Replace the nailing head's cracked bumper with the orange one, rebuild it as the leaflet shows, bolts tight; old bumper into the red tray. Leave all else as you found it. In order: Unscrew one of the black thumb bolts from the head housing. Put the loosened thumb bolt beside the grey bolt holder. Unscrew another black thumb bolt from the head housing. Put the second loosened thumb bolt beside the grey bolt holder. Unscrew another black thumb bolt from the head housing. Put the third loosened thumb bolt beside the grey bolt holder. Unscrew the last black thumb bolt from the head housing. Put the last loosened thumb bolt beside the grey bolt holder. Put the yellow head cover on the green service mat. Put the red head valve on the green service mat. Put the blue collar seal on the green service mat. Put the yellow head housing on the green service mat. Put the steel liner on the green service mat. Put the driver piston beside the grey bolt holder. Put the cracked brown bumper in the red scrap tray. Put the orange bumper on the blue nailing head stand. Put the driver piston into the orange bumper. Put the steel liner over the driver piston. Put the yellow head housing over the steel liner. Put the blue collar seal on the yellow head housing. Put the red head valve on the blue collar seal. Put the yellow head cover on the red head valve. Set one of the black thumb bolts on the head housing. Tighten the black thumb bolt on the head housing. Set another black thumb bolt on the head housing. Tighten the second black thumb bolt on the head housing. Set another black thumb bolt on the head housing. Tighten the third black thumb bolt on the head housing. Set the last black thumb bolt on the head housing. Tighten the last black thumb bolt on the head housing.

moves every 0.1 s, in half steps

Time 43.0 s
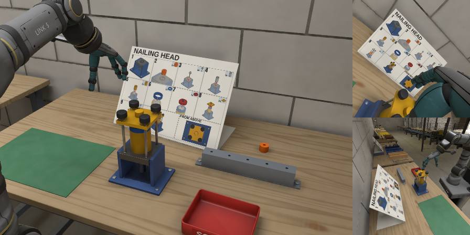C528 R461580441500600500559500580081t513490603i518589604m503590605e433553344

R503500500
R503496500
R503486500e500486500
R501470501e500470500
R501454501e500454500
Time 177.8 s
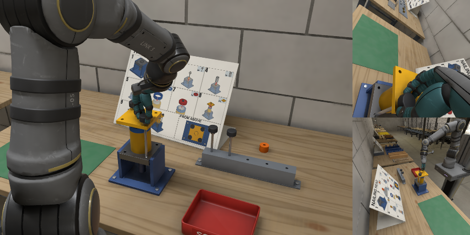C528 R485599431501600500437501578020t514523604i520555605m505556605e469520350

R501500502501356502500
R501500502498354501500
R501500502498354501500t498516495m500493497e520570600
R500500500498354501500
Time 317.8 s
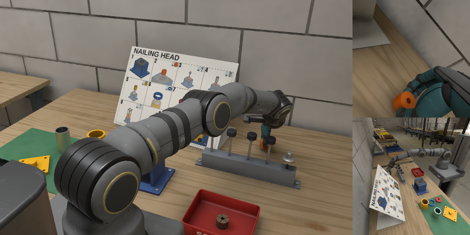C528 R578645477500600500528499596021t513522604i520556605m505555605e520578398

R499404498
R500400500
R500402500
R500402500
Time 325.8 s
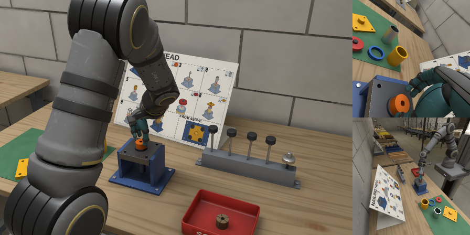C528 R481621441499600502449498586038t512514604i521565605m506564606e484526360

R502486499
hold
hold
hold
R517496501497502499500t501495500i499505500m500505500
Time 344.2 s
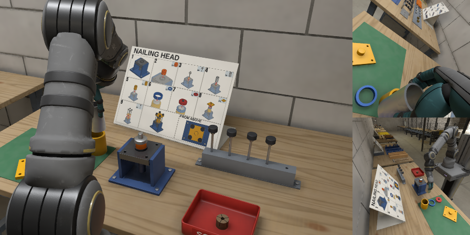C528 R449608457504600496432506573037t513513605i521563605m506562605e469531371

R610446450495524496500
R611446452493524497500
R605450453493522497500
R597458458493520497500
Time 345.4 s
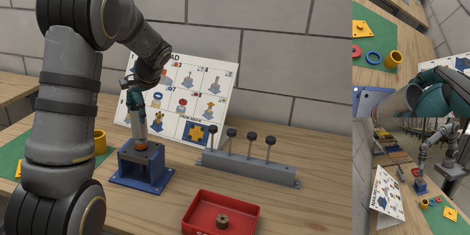C528 R480606444506599490450512586037t513513605i521563605m506562605e475523358

R502502499
hold
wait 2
R500498500498500501500
R501500502497500502500
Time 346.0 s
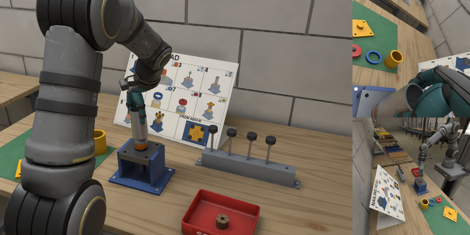C528 R480606444506599490450512586037t513513605i521563605m506562605e475523359

R502504503496502505500
R502506503
R503506501t501523495m500489497
R502504496
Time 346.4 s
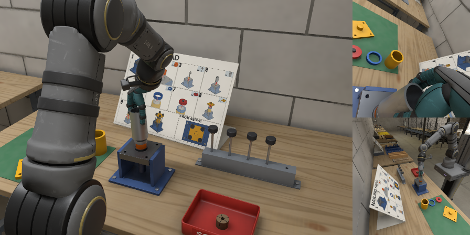C528 R480607444504599488450512586037t513513605i521563605m506562605e476524360

R505504492
R506502491504498502500
R508502490508498505500
R508502490514500508500
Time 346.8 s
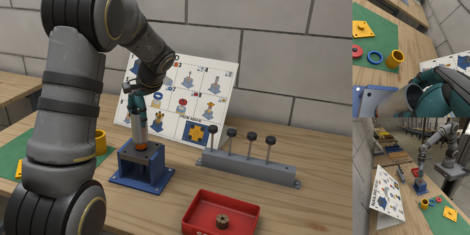C528 R480608443503599490450510586037t513514605i521563605m506563605e476524359

R505506492515500509500
R506508494514500508500
R502510496
R502510499504500502500
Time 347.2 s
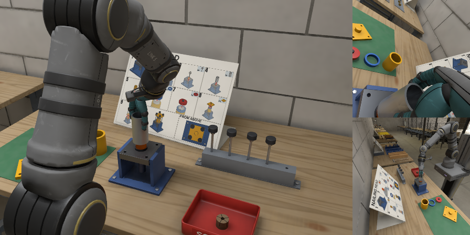C528 R481610442499600498450501586037t513514605i521563605m506563605e478523357

R500512500
R500512500
R502514499
R502512499
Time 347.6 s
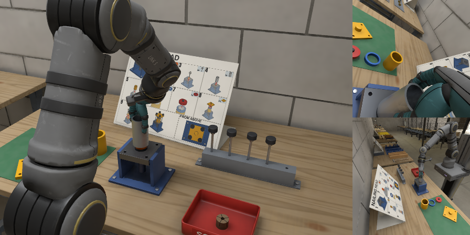C528 R481612442498600498449501586037t513514605i521563605m506563605e478524358

R502512499
R500512500
R502512499
R502510499
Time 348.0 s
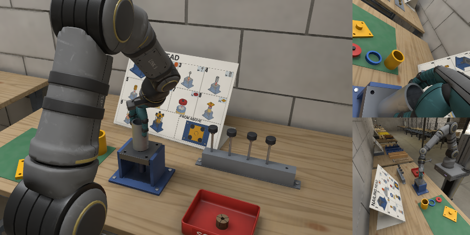C528 R481614442498600498449501586037t513514605i521563605m506563605e479524359

R502506499
hold
Rt503523495i497488498
hold
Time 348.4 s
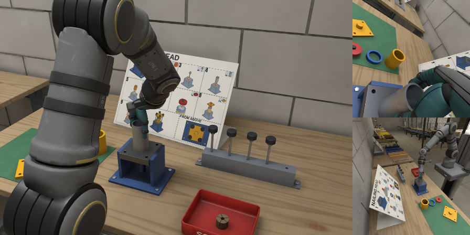C528 R481615442498600498449501586037t513513605i521563605m506562605e479525359

hold
R501502502t501516497i499491498m500492498
R501502502500498500500t500505500i500497500m500498500
Rt499500500i501500500m500501500
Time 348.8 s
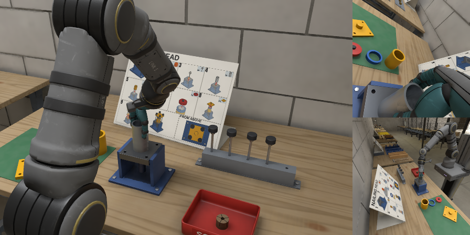C528 R481615442498600498449500586038t514512605i520563606m506562605e479525360

R502498499t499499500i500502500m500502500
R502484499t499499500i500502500m500503500
R502464499t500498500i500503500m500503500
R501444502t500495500i500506500m500506500
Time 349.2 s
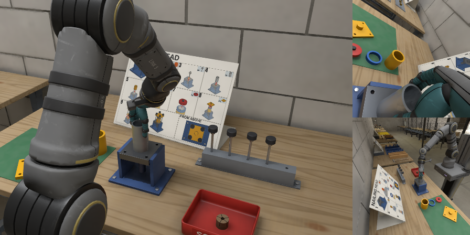C528 R481613442498600498449500586043t513510605i520566606m506565606e479524359

R502436499t500494500i500507500m500507500
R502452499t499497500
R500474500
hold
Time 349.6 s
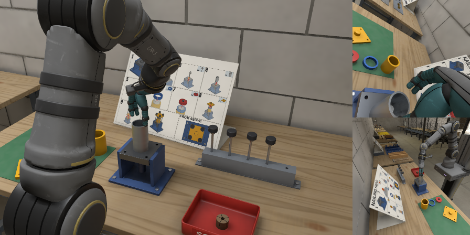C528 R481605442498600498449500586054t513506605i520572606m506572606e477522355

R501498502
hold
R500500500t500496500i500504500m500504500
R493498507502498499500t500492500i500508500m500509500
R481496514502496496500
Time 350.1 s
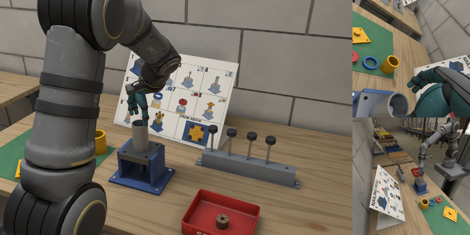C528 R480605442498600499449500586061t513503605i520576606m506576606e477522355

R457492534502490496500
R435494550502486499500
R417506566502482499500
R411524572502482499500e485534566
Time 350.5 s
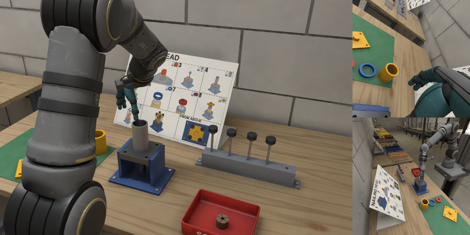C528 R471604450500600499442500582070t513498605i520580606m506581606e476524360

R413548569500482500500
R418568565501482502500
R424582559501484502500
R426586558503484501500
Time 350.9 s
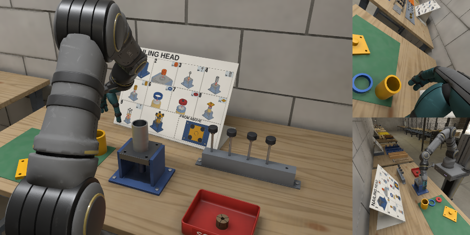C528 R456614461500600499434501575070t513498605i520580606m506581606e473533374

R429586556503486501500
R432582554503486501500
R445570544501488502500
R459552533500490500500
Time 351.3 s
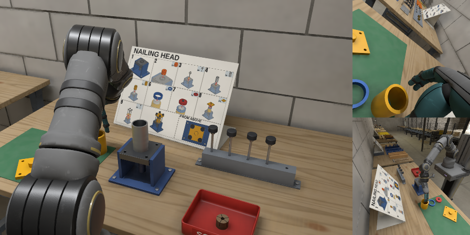C528 R444628471500600499428500569070t513498605i520580606m506581606e470546385

R478528518
R491512508
hold
hold
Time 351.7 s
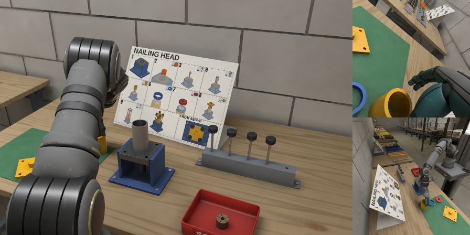C528 R441632473500600499426501567070t513498605i520580606m506581606e469550388

hold
R502514499t500501500i500499500m500498500
R502532499t500503500i500497500m500496500
R502544499t500503500
R503544501t500503500i500497500m500496500
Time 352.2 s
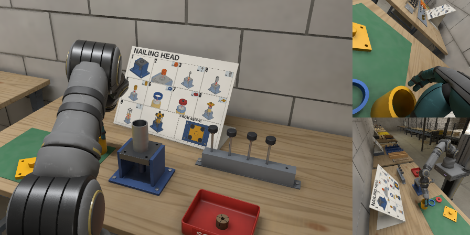C528 R441637473500600499426501567065t513500605i520578606m506578606e469553389

R501530502t500503500i500497500m500495500
Rt500503500i500497500m500495500
Rt500503500i500497500m500495500
Rt500503500i500497500m500495500
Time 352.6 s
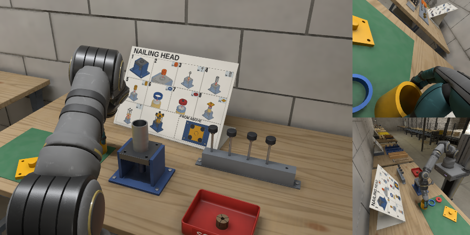C528 R441640473500600500426501567056t513504605i520574606m506572606e470555390

Rt500503500i500497500m500495500
Rt500500499i500497500m500500499
Rt500498500i500497500
Ri500496500
Rt500505500i500499500m500498500
Rt501514500i499496500m500494500
Rt501522498i499492499m499490499
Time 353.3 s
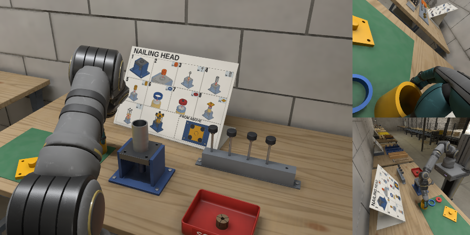C528 R441641473500600500426501567053t513505605i520571606m506571605e470555390

Rt501523497i499489499m499489498
Rt501523497i499488499m500488498
R502498499
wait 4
R501498497
hold
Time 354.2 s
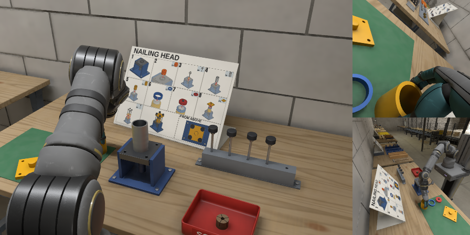C528 R441641473500600500426500567051t513507605i520570606m506570605e470555390

hold
hold
R503478498
R506456494
